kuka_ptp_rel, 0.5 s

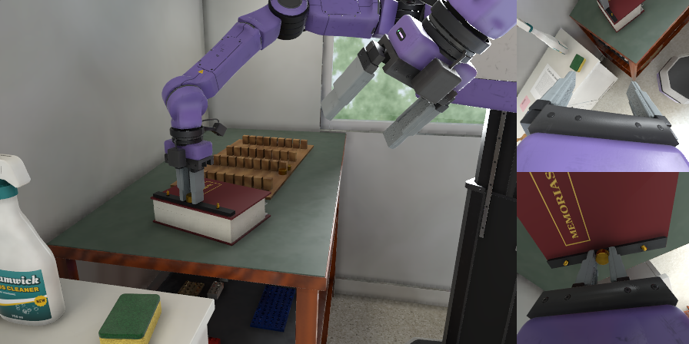R joints 100 35 41 60 104 68 152, 611 -361 86, 0 0 -100, -36 93 0, 24. L joints 138 24 30 95 11 -41 81, 578 71 321, 21 -62 -76, -87 24 -44, 94. Torso joints 819. Base. Camera 978 406 436, -55 -77 -34, -81 58 -1

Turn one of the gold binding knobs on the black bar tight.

R: PTP_REL {A1 -0.66, A2 1.07, A3 2.37, A4 0.55, A5 -3.08, A6 1.01, A7 -46.22}
R: GRIP(39.0)
L: PTP_REL {A1 0.05, A2 0.03, A3 -0.01, A4 0.07, A5 -0.01, A6 0.03, A7 -0.01}
